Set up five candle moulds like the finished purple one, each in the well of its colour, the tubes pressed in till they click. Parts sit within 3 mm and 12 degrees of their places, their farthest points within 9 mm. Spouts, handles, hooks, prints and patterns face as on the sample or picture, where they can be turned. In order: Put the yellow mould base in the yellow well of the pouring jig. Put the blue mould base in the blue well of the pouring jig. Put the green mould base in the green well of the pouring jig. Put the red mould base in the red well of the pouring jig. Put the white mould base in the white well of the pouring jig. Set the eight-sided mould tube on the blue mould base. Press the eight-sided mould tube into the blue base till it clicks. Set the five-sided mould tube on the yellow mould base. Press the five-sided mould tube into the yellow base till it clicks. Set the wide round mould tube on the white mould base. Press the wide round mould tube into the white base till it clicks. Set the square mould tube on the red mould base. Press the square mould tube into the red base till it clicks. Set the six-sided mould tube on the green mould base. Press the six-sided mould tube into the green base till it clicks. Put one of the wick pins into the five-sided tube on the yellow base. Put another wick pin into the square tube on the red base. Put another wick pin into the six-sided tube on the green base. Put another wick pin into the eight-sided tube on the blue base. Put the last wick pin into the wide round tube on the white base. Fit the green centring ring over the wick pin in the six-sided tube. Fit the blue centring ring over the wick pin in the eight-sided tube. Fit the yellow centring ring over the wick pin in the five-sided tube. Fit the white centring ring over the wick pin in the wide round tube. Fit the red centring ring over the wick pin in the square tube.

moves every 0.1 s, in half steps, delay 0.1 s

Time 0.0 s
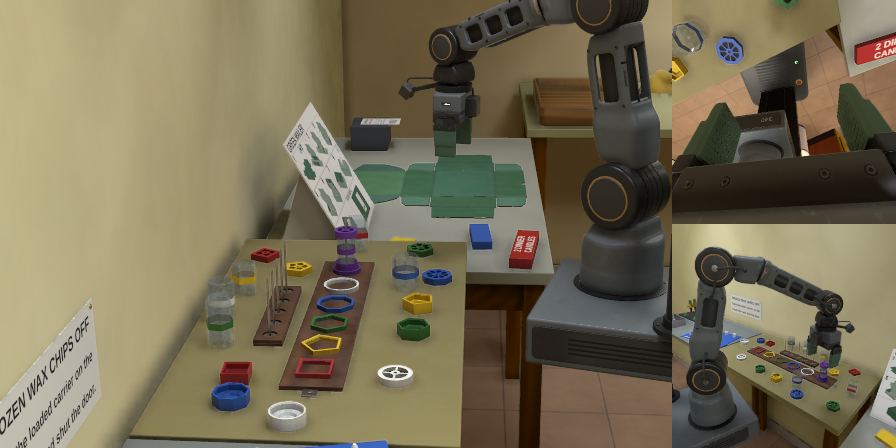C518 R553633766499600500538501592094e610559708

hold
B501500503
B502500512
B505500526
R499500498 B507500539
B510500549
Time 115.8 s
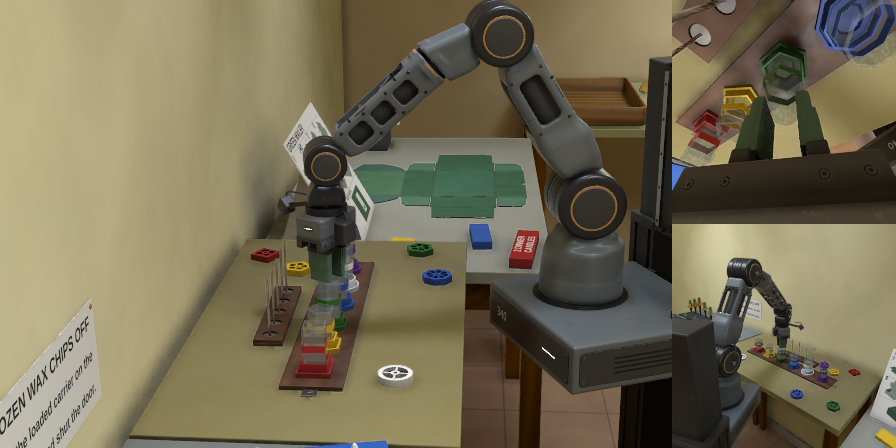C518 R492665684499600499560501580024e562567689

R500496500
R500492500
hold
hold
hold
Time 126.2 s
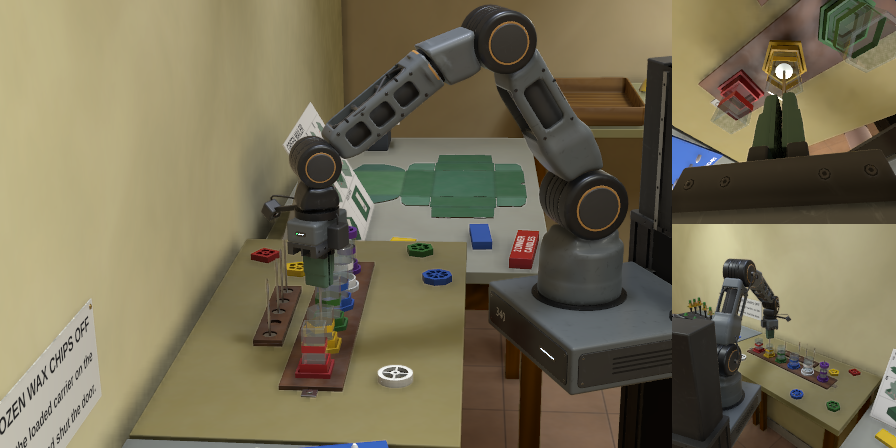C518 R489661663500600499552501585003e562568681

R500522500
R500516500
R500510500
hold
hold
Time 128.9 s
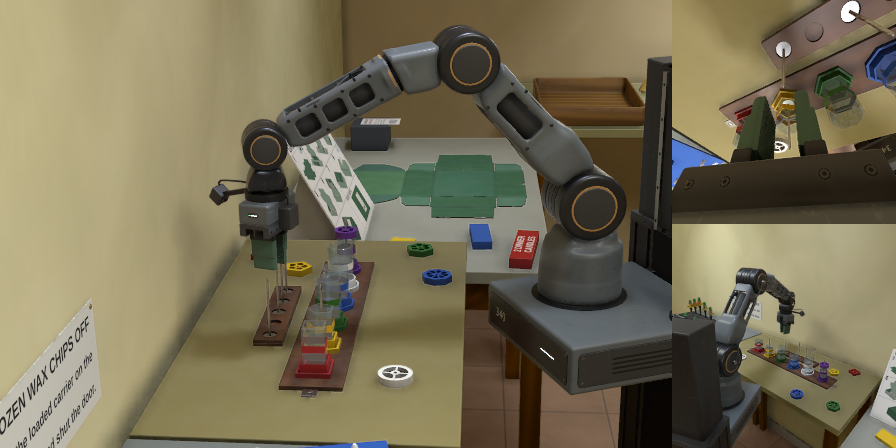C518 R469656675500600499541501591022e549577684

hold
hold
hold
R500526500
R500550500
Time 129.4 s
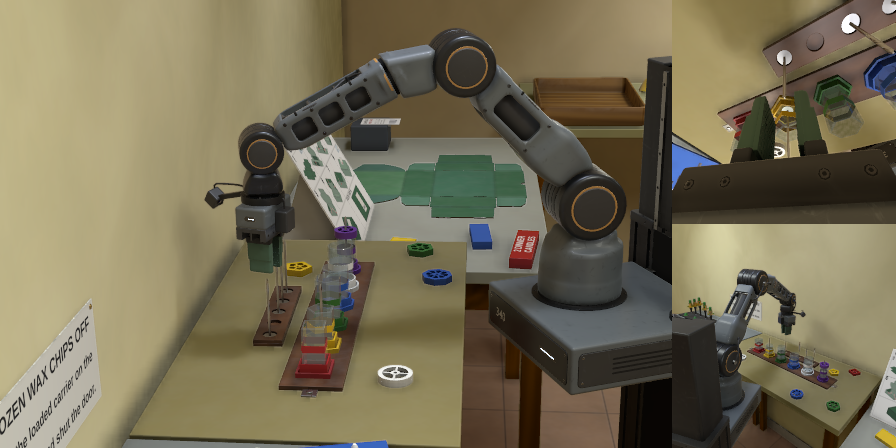C518 R468657675499600499539501592022e548577685

R498552501
R500540500
R500522500
R500506500
hold
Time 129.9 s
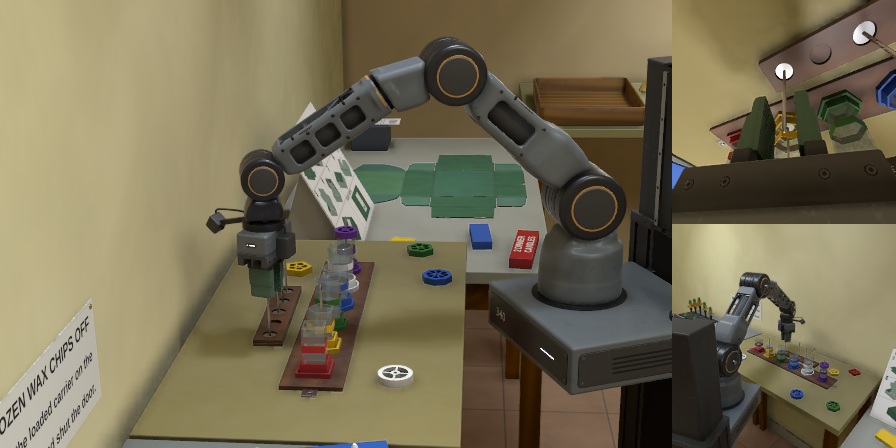C518 R468668675499600499539501592022e544581684

hold
R500500500499500498478
hold
R500500500500500500500
hold
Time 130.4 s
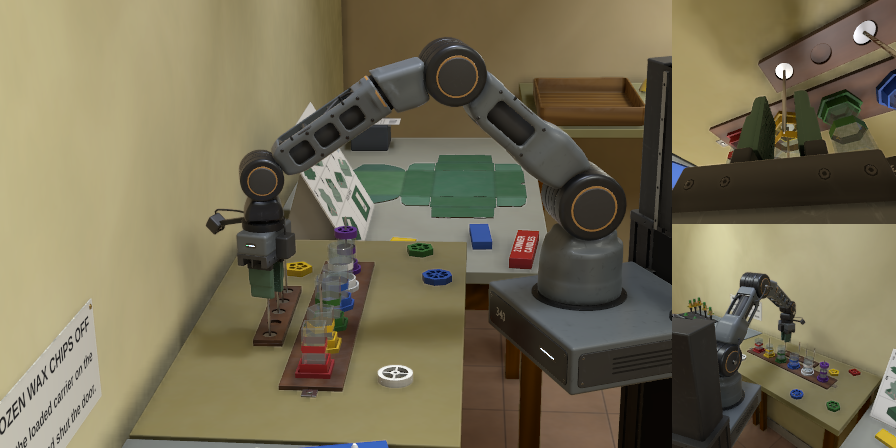C518 R468668675500600499539501592019e544581684

hold
hold
R500496500
R500480500
R501462497
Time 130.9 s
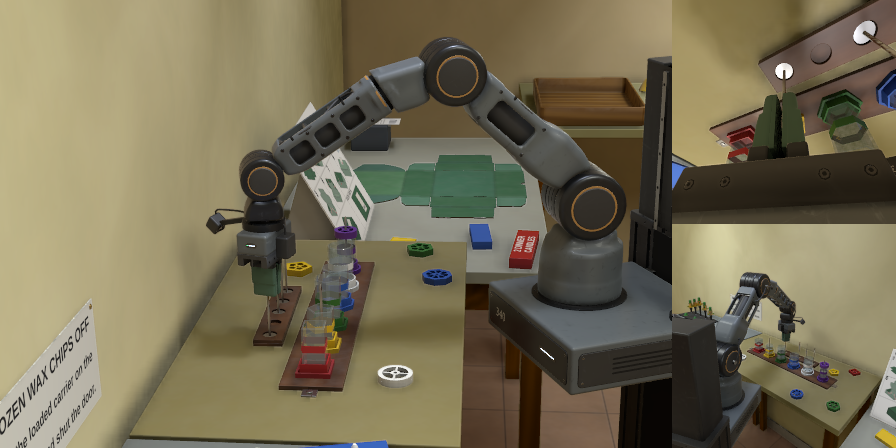C518 R468668675500600499539501592003e545580684

R506450487
R516446472
R526446454
R534450440500498500500
R539456432
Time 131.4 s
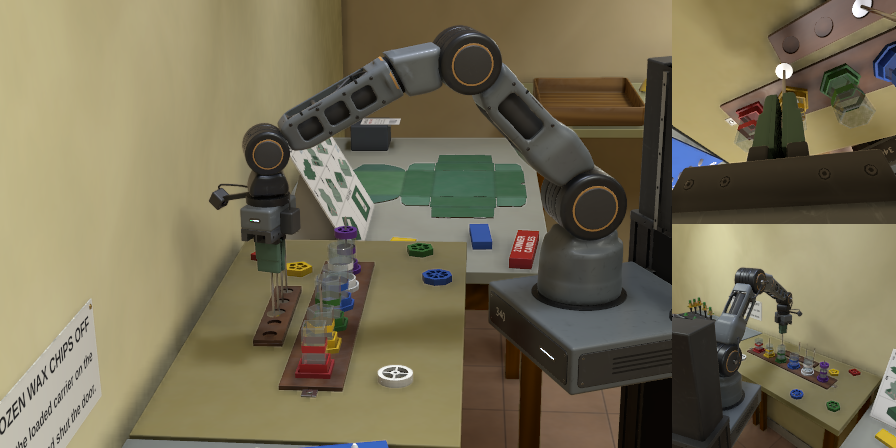C518 R471655669500600499539501592003e550575682

R539460430
R540464427
R540468427
R535478434500498500500
R530492445
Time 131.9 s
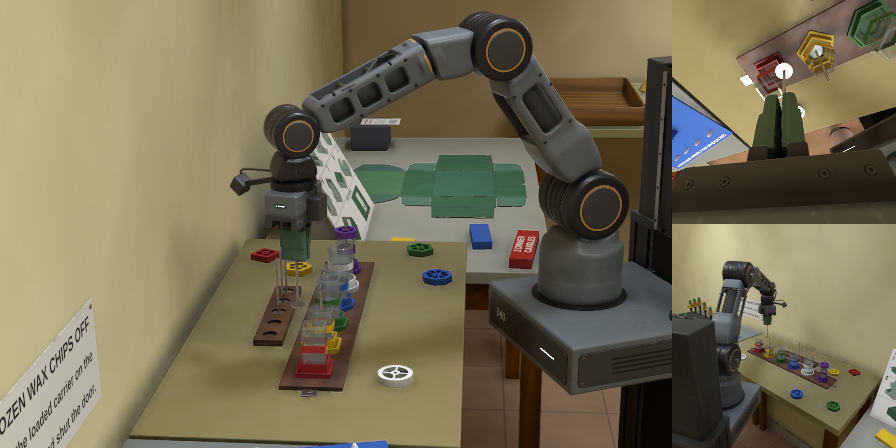C518 R482644650499600499539501592003e560570677

R521506464
R510514482
R503512493
hold
hold
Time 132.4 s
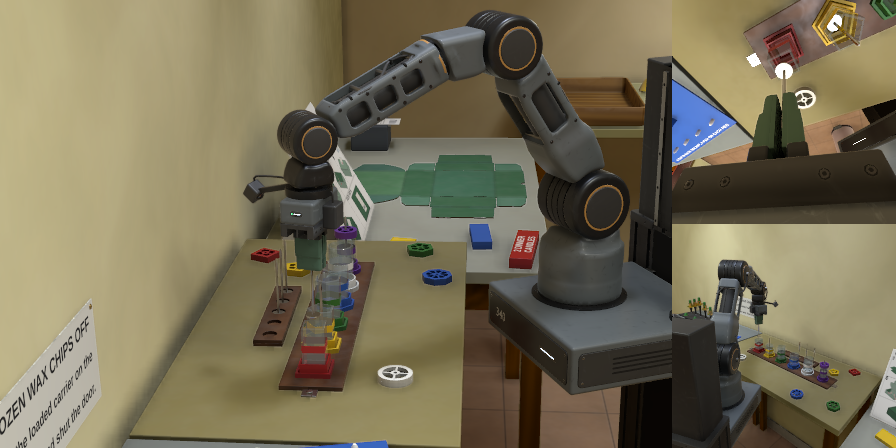C518 R487645641500600499538501593003e562569674

hold
R500518500
R500536500
R500552500
R500562500
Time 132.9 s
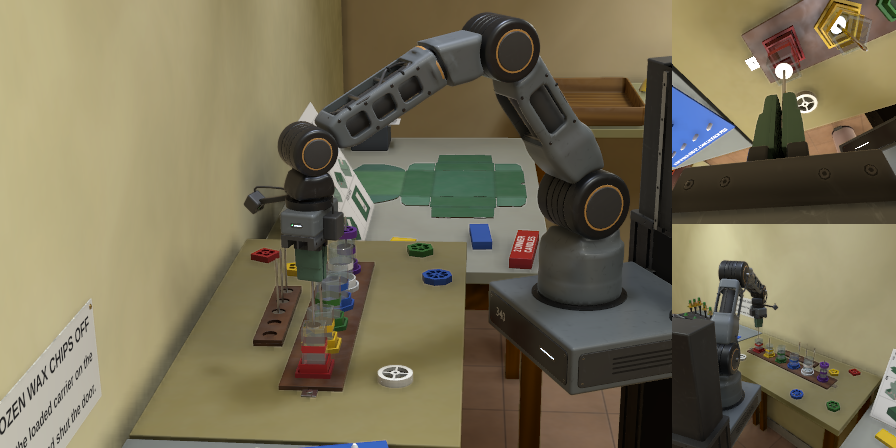C518 R487652641500600499538501593003e560571673

R500562500
R500554500
R500538500
R500524500
R500514500
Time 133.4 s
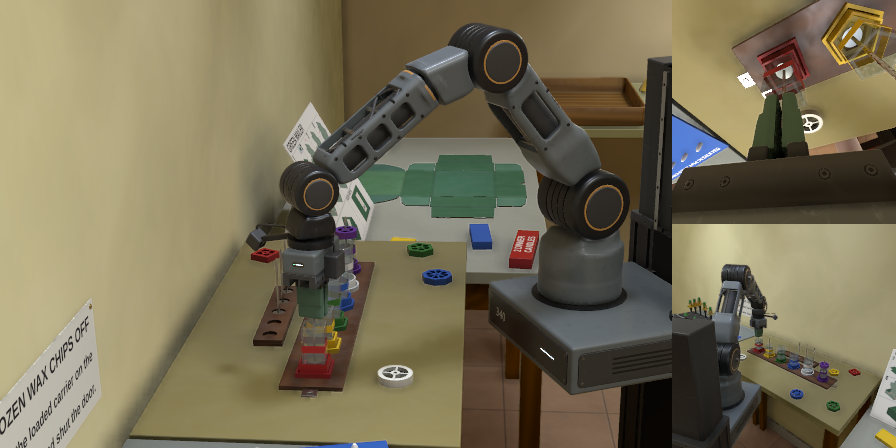C518 R487665641500600499538501593003e556574671

R500508500
R500504500
hold
hold
R500500500500500500519
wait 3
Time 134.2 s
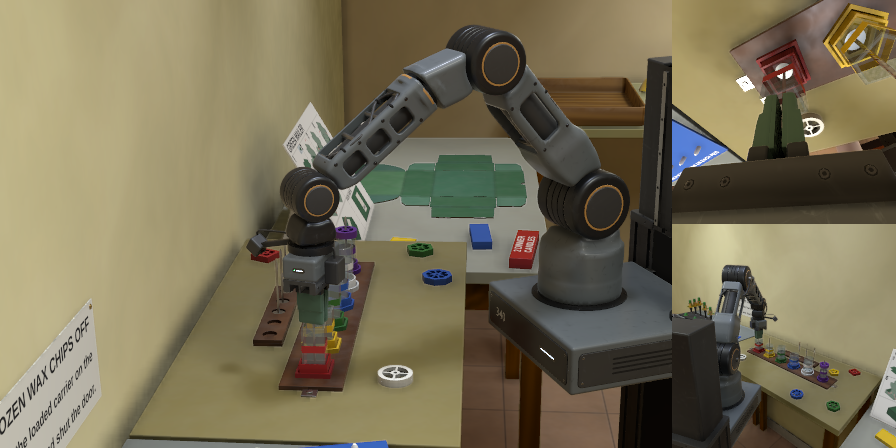C518 R487666641499600499538501593003e555574671

hold
hold
R500498500
R500490500
R500478500
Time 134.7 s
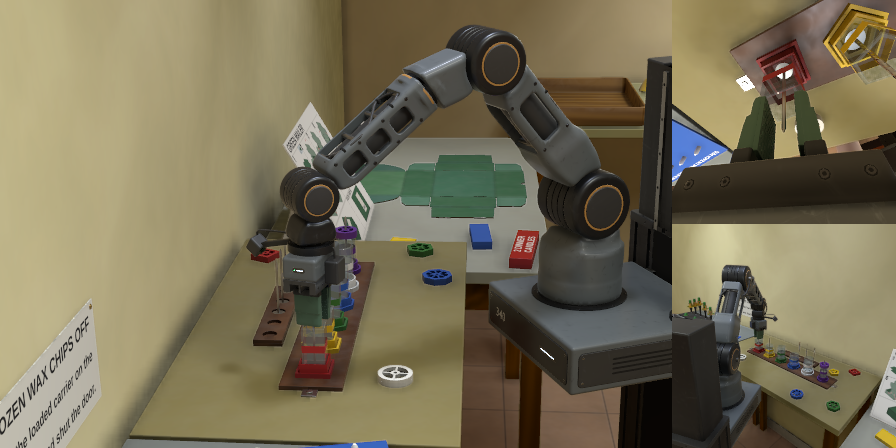C518 R487666641500600499538501593022e555574671

R500466500
R499458505
R493464527
R486472555
R478484576
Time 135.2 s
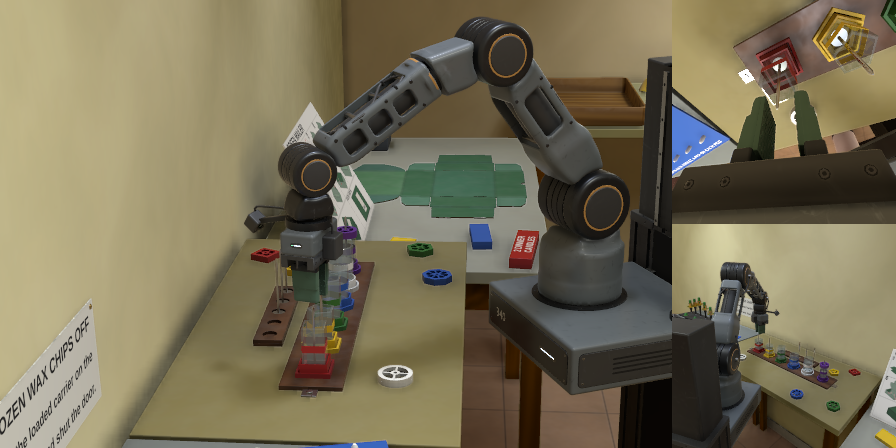C518 R486656647499600499538501593022e559571675

R475492590
R472496594
R475496594500502500500
R475498594
R472498594
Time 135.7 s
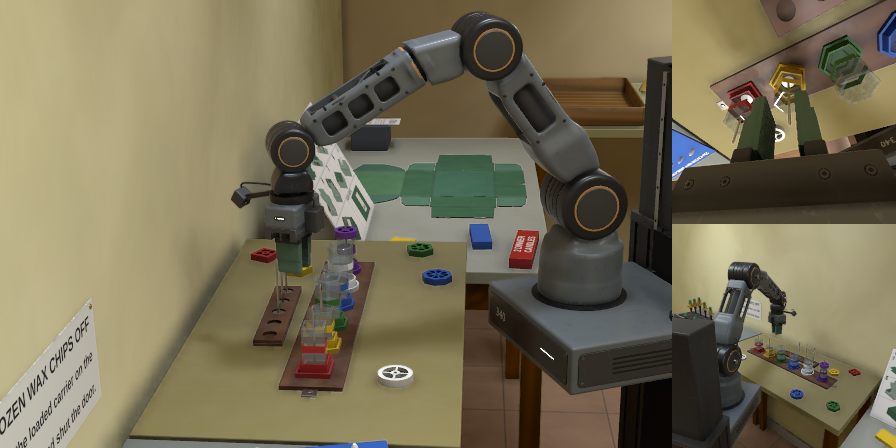C518 R478655672499600499539502592022e556571684

R472500594
R476502592
R478504581
R480506568502502499500
R486512546
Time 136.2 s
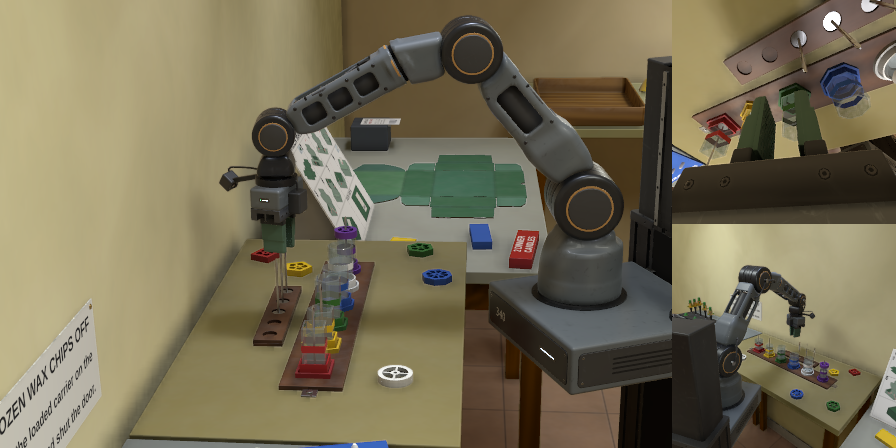C518 R472655696500600499539501592022e551574693

R491514528
hold
R499502503
hold
R500500500
R500502500
R500522500
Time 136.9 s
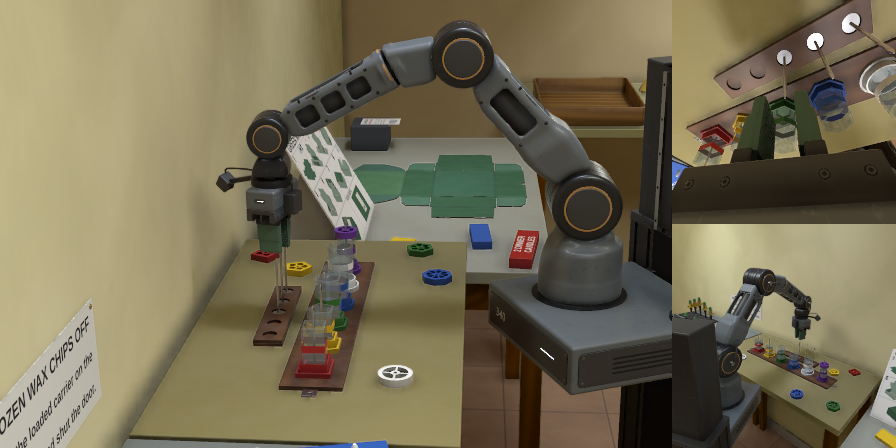C518 R470657699500600499539501592022e549576694

R500542500
R498544501
R501534502
R501520502
R500506500
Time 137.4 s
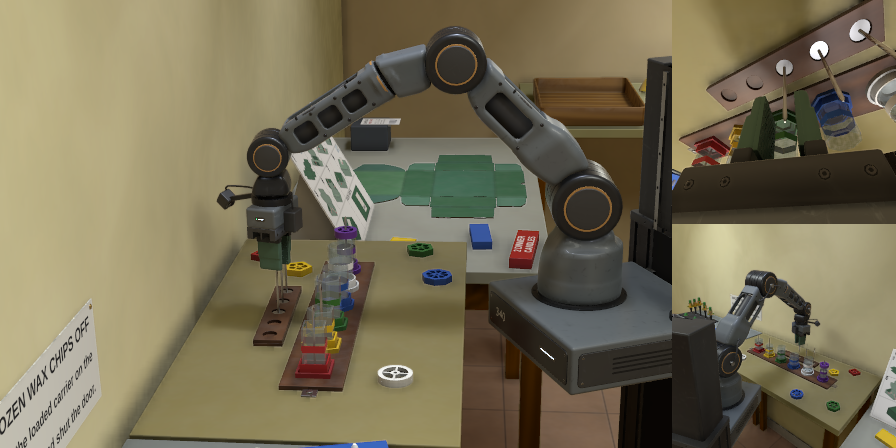C518 R470666700500600499539501592022e547578694

hold
hold
hold
R500500500500500500478
hold
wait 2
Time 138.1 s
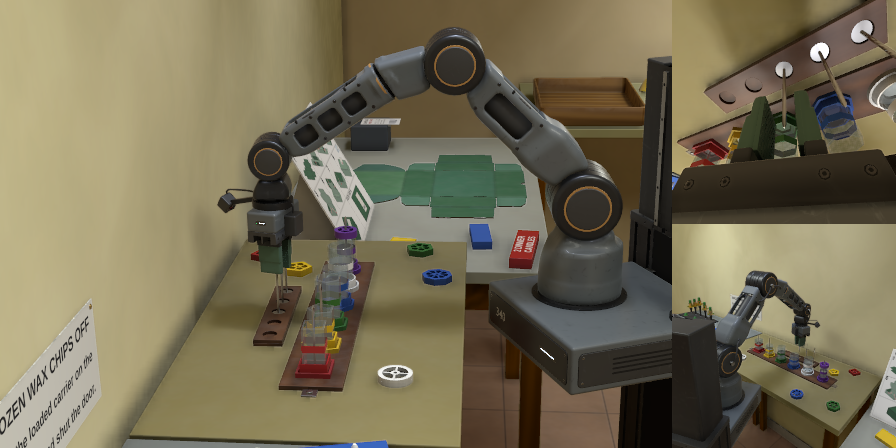C518 R470667700500600499539501592018e546578694

hold
hold
hold
hold
R500496500
R500480500
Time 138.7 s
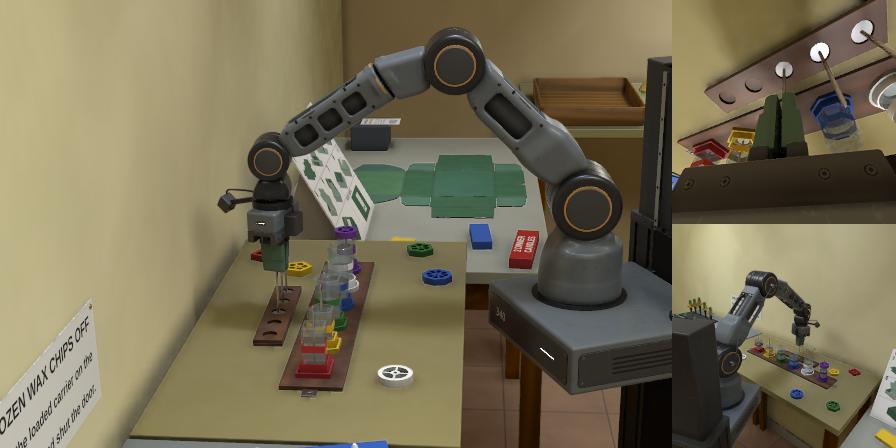C518 R470667700500600499539501592003e546578694

R500460500
R505442497
R512432493
R526424482
R543424470500498500500
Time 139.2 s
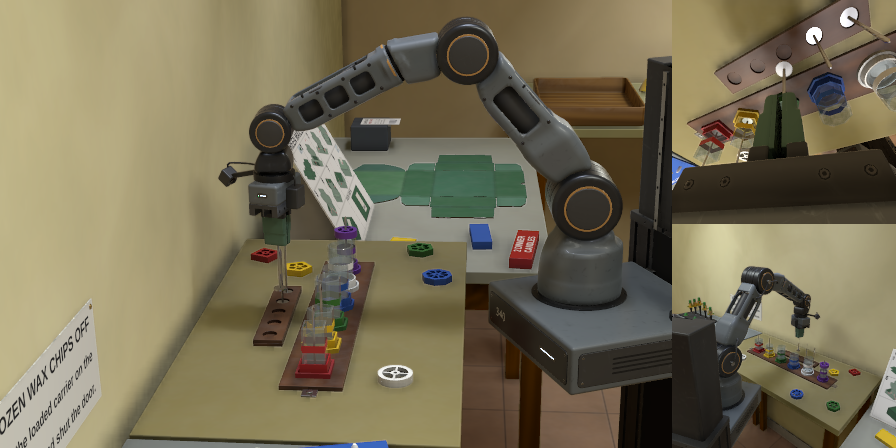C518 R472653698500600499539501592003e551574694

R559436458
R567450453499498498500
R566470455
R556488462
R536506474
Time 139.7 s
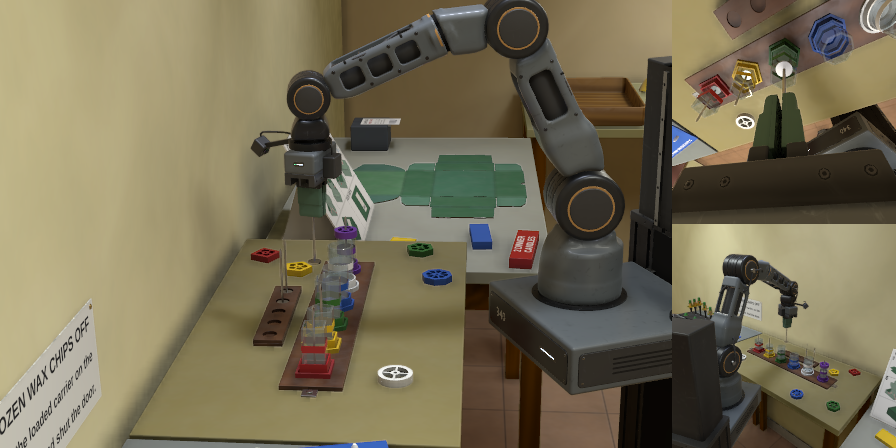C518 R490639686500600499538501593003e571563690

R518518487500498500500
R507514496
R502504499
hold
hold
hold
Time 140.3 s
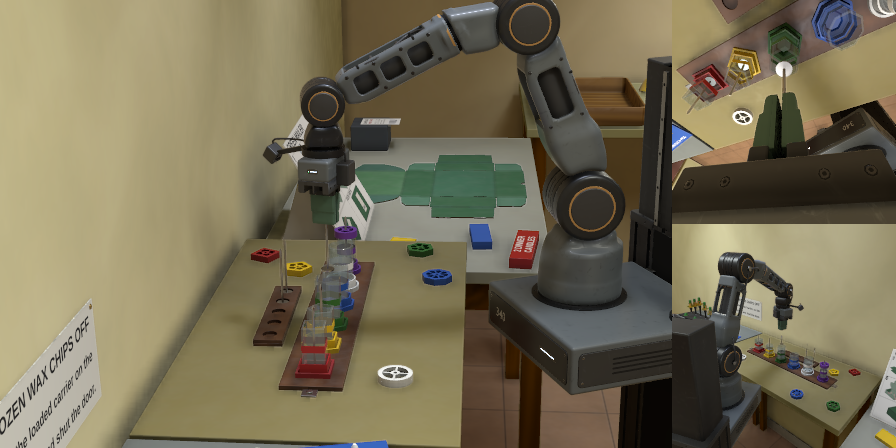C518 R492641684500600499537501593003e573562689

R500518500
R500538500
R500558500499500498500
R500570500
R500572500
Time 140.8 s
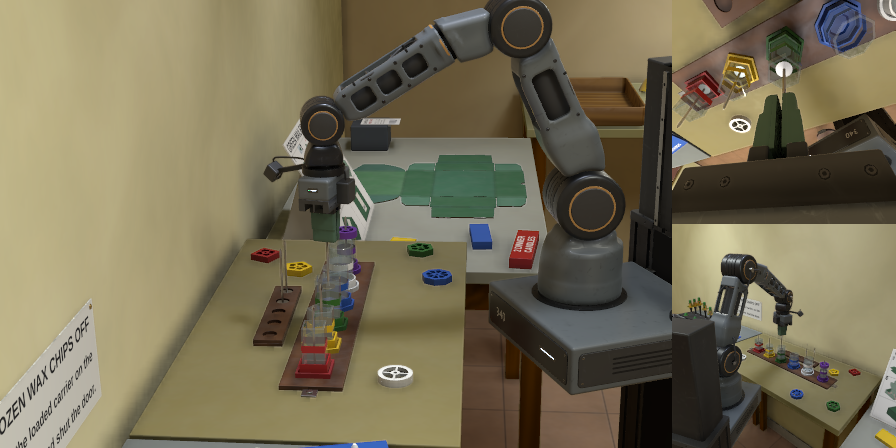C518 R492651684500600499537501593003e570564689

R500562500
R500544500
R500528500
R500514500
R500508500
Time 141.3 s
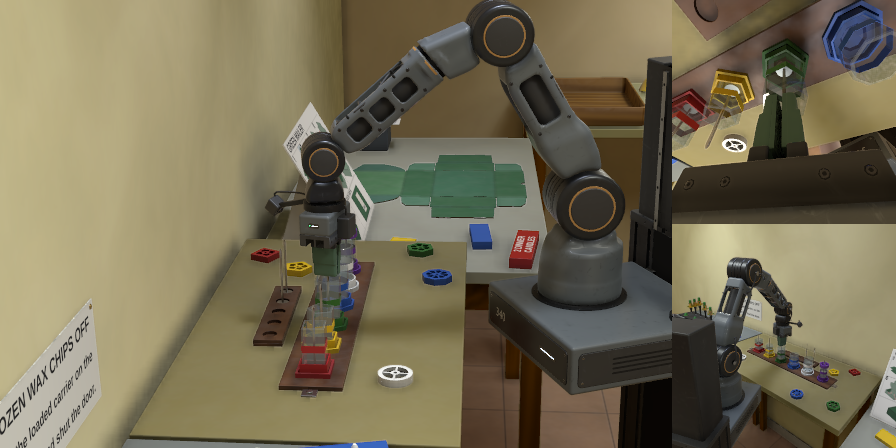C518 R492664684500600499537501593003e563567689

hold
hold
R500500500
hold
R500500500500500500519
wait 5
